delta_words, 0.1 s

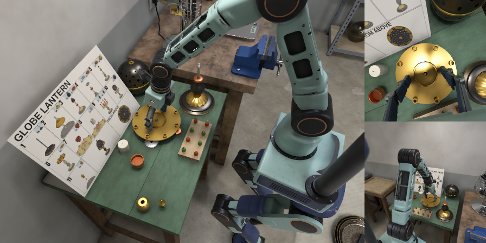R -101 745 595, -16 98 8, 47 0 88, 92. Camera 799, 0 79 61, 100 0 0

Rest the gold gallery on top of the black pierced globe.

R right 0 close 24
